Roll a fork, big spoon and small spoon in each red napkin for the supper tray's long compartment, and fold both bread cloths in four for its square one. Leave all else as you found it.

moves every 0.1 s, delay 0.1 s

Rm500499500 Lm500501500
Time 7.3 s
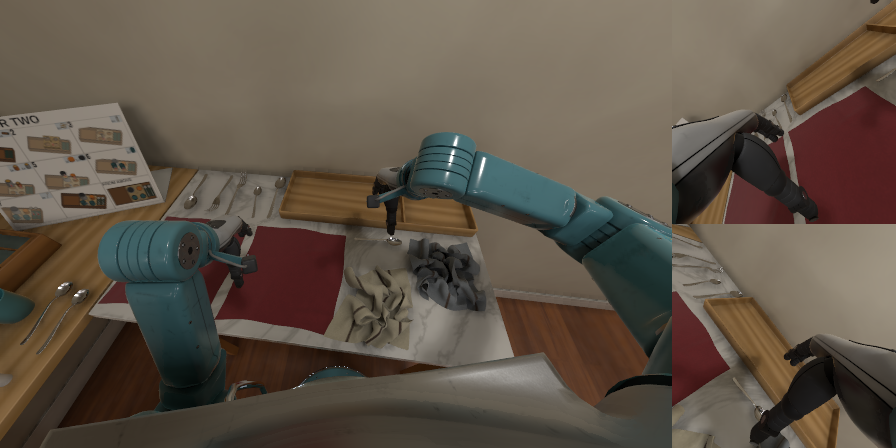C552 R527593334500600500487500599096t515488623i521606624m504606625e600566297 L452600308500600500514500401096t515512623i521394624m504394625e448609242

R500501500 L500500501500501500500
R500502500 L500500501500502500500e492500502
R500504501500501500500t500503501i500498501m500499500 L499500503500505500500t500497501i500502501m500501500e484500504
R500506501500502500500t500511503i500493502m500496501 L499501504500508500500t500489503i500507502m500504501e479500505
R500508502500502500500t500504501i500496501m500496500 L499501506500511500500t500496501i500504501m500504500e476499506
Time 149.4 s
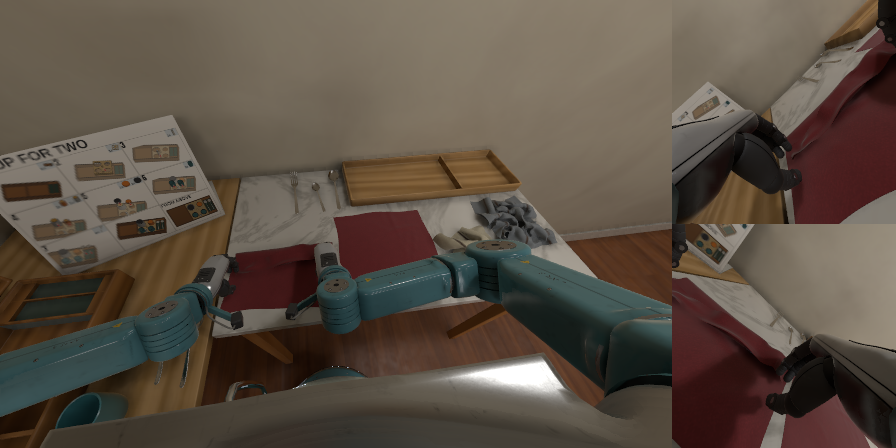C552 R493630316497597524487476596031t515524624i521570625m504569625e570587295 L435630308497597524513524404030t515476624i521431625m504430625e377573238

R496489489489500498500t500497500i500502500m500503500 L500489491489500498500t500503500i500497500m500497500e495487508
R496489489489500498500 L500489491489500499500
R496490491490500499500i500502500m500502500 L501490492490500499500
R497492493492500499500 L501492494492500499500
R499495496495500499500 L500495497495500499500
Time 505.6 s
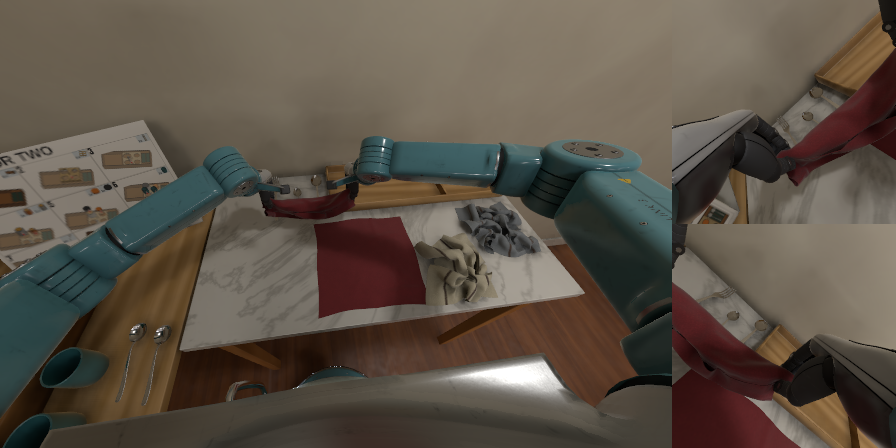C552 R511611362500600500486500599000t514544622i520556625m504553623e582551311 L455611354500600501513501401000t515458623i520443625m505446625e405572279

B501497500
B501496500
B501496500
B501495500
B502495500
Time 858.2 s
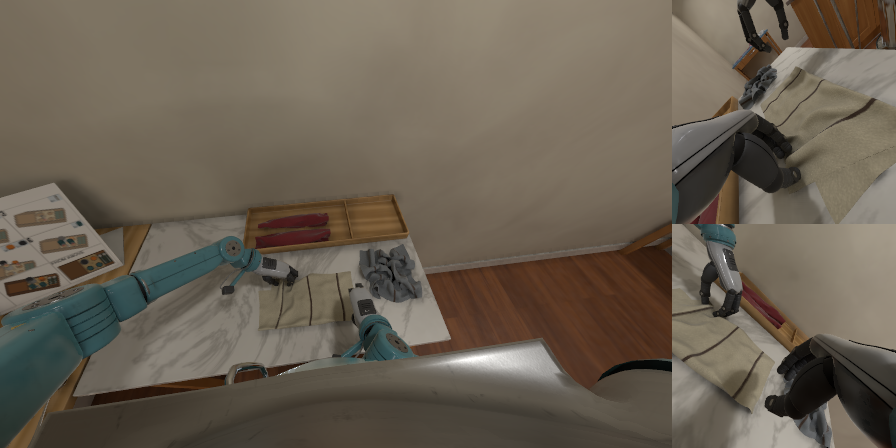C552 R514650296498598518488482598036t515522624i521572625m504572625e581607226 L457671323501600501401501488026t515473624i521433625m504432625e404585270

hold
Lt500499500i500501500m500501500
Lt501493499i500503499m500502499
L501502500t501487497i499507498m500504499
Lt502483495i499510497m500505498
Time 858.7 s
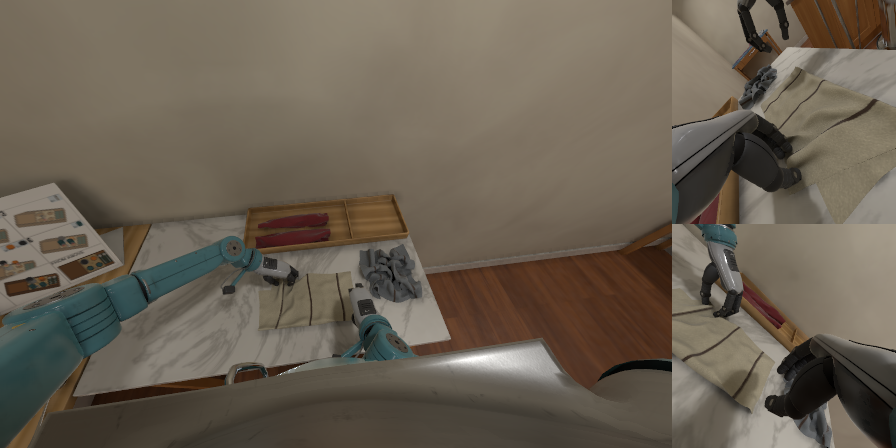C552 R514650296498598518488482598036t515522624i521572625m504572625e581607226 L457670323500600501401500488023t515472624i521434625m504434625e405585270

Lt501484495i499510497m500505498
L501500500t502485494i500510497m500506498
L502500500t501486495i500510497m500506499
L502500501t502485494i500512496m500506499
L502500501t502483493i499514495m500505499
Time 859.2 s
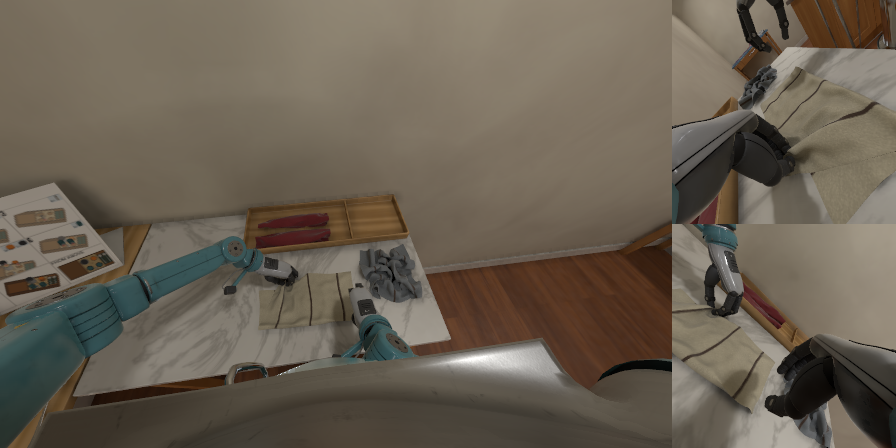C552 R514650296498598518488482598036t515522624i521572625m504572625e581607226 L458671323501600501401501488000t517456620i521442623m504442623e405585270

L502501500m500505499
L502501500t501484493i499515495
L502501500t502485493
L502501500t501487495i500514496
Lt501490496i500512496m500501500
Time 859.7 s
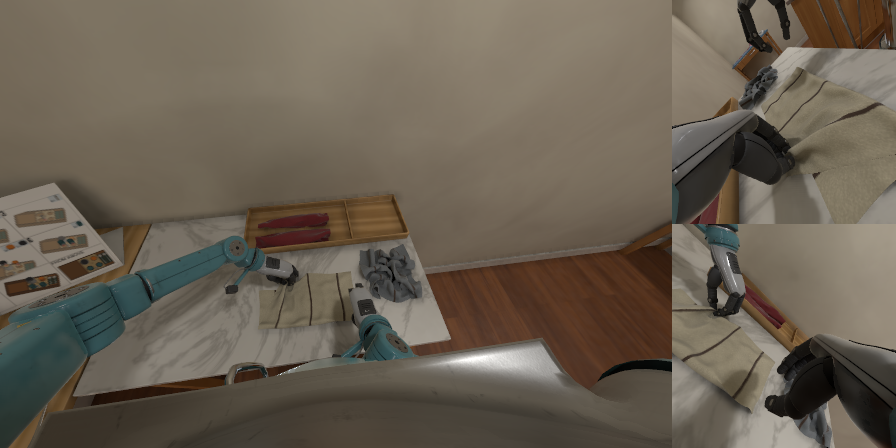C552 R514650296498598518488482598036t515522624i521572625m504572625e581607226 L459671323501600501401501488000t516455621i521442624m504446622e406585271

Lt501493498i500510497m500500501
Lt500496499i500507498
Lt500499500i500505498m500499501
Lt500501501i500503499m500498501
Lt500502501
Lt500503501i499501500m500498501
Lt500503501i499500500
Lt500503501
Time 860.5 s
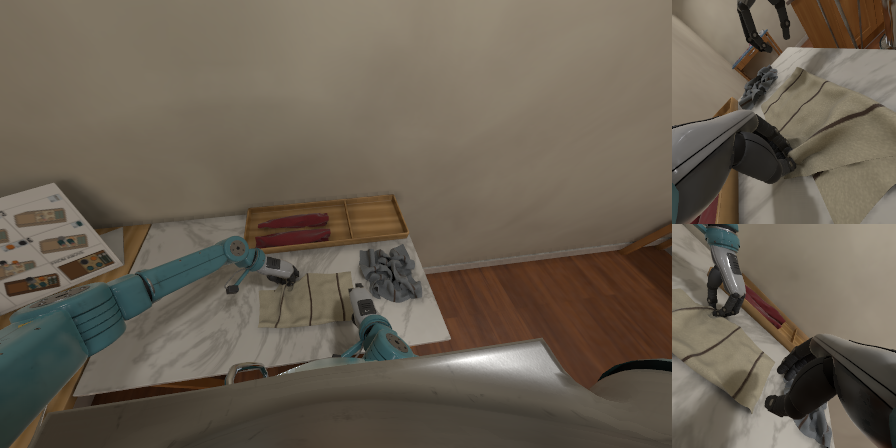C552 R514650296498598518488482598036t515522624i521572625m504572625e581607226 L459671323501600500401501488001t515459623i521444624m504443624e406585271

Lt500503501i500499501m500499501
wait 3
L501501500t500498500i500501500m500501500
L502501500t501488496i500507497m500504498
Lt503477490i499514494m500508496
Lt504470485i499519491m501511495
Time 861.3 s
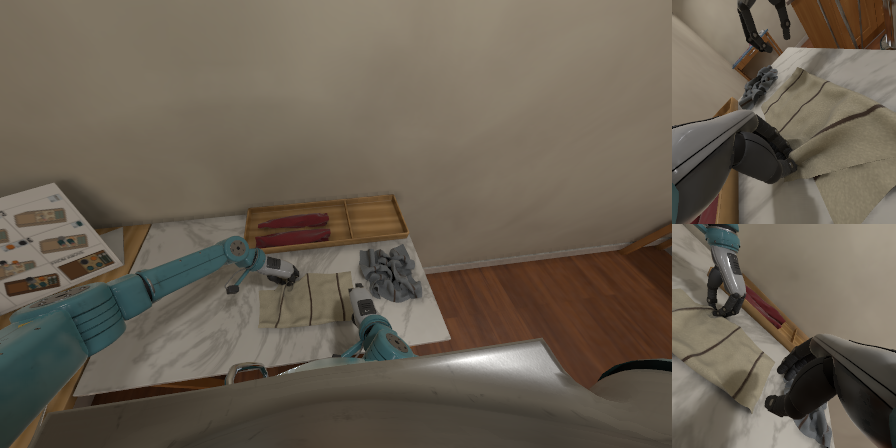C552 R514650296498598518488482598036t515522624i521572625m504572625e581607226 L460671323501600500401501488000t515460623i521445625m504444625e406585271

Lm501508496
Lt505471485
Li500520491m500507497
Li500521490m500508496
hold
Lt505471484
L500500500
L500499500
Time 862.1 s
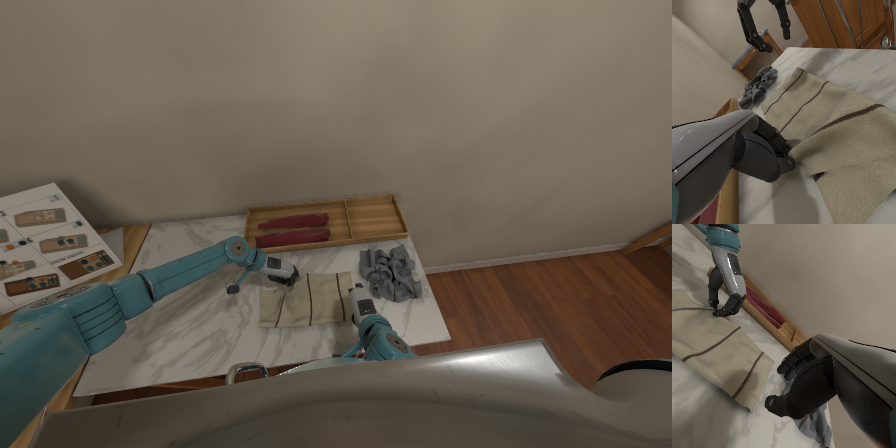C552 R514650296498598518488482598036t515522624i521572625m504572625e581607226 L460671323501600501401501488000t515457623i521445624m504448623e406585271

L500498499
L499496499t505471485e495495502
L499494498
L499492497
L500492496i498521490
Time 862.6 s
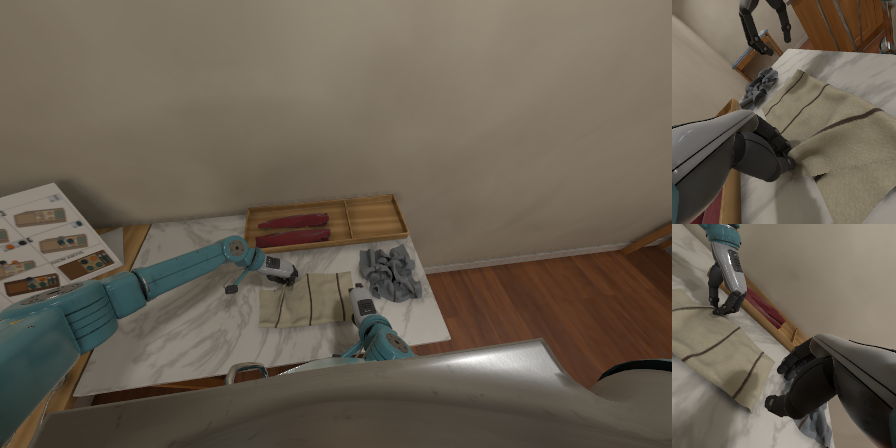C552 R514650296498598518488482598036t515522624i521572625m504572625e581607226 L460668322500600501401500488000t514456623i521445625m504448623e404583271

L499492497
L499492497
L498490495
L498489494
L498488493
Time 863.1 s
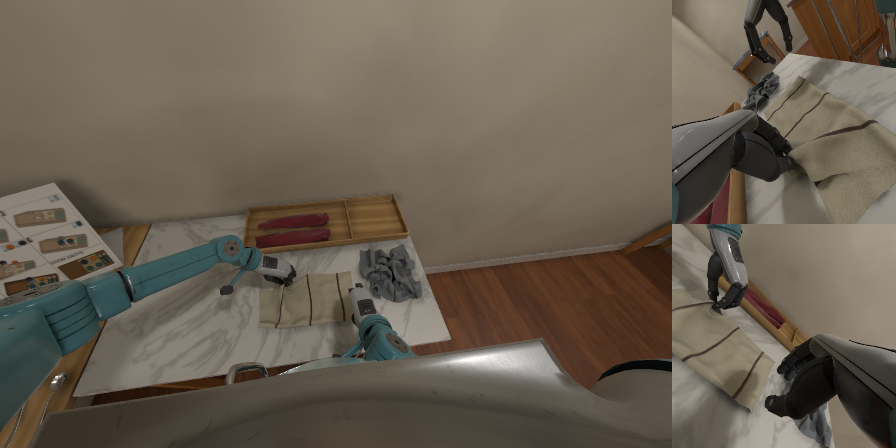C552 R514650296498598518488482598036t515522624i521572625m504572625e581607226 L459664320500600501401500488000t514457623i522445625m504447623e400581270

L497488493
L497487493
L498488493
L498488494
L498489494
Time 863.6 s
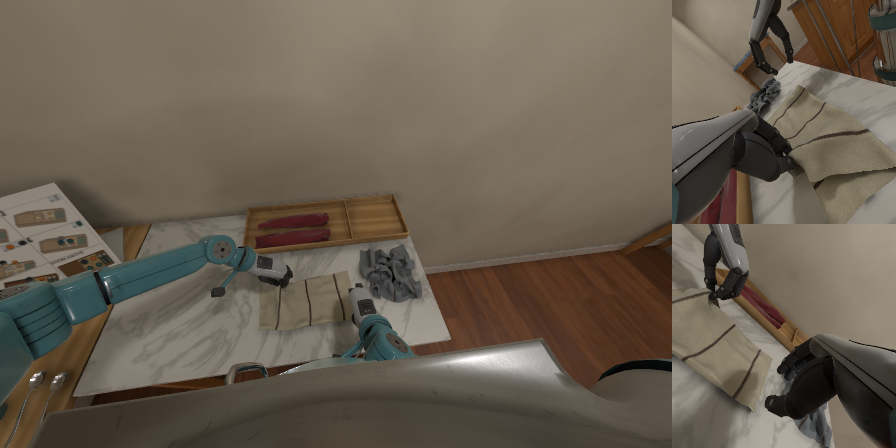C552 R514650296498598518488482598036t515522624i521572625m504572625e581607226 L458657316500600501401501488000t514457623i522445625m504447623e394577267

L498492495
L499495497499500500500
L499497499
hold
L500500500
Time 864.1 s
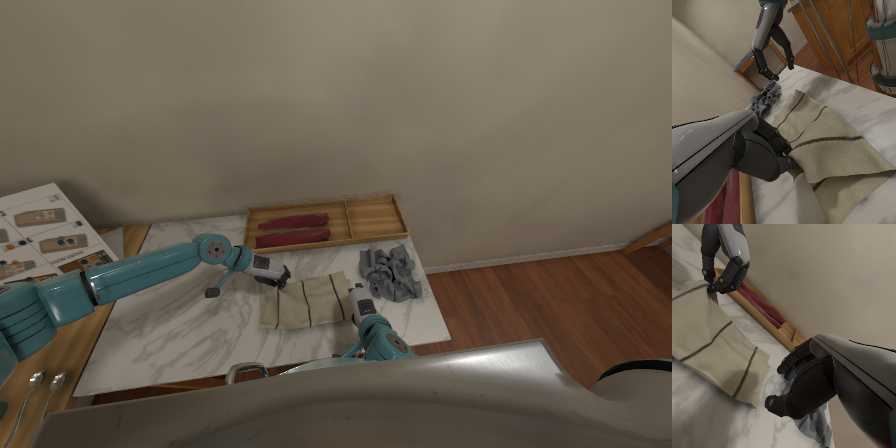C552 R514650296498598518488482598036t515522624i521572625m504572625e581607226 L457654314500600500401500488000t514457623i522445625m504447623e391575266

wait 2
R499501502499498500500
R498501504499495499500t500499500
R497502508499490499500
R495503511498485498500i500501500m500501500
R495503514498483498500
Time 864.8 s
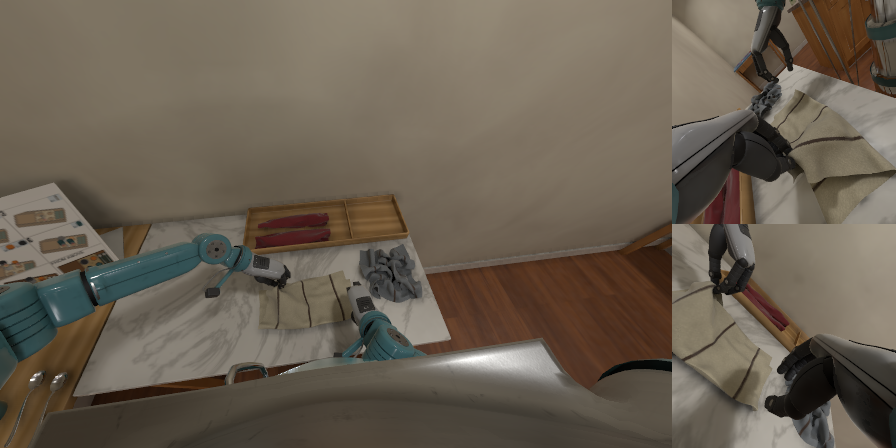C552 R513650298498599516480484597036t515521624i521572625m504572625e583607229 L457654314500600500401500488000t514457623i522445625m504447623e391575266

R494503515498482498500
R494504514498482498500
R494504514497482498500t500499500
R494503514497482498500
R494503515498482498500i500501500m500501500
